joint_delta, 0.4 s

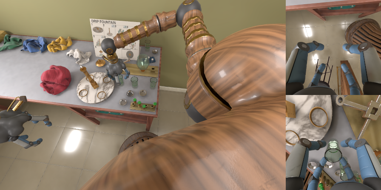R joints 43 90 -108 112 -97 73 7, 609 -161 936, 0 0 -100, -45 -89 0, 72, tips 0 -45 179, 46 0 179, 0 46 179, -45 0 179. L joints 81 93 -95 137 -92 85 -34, 460 360 1049, 0 0 -100, 0 -100 0, 90, tips 0 55 179, 55 0 179, 0 -55 179, -55 0 179. Torso joints 380. Base. Camera 90 -34 1605, 39 -26 -88, -55 -83 0

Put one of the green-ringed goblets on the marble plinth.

R501499501501499500500492t500506500i495500500m500495500r506500500 L500500499500499500500499t500500500i500500501m500500501r500500501 T501 B500500500
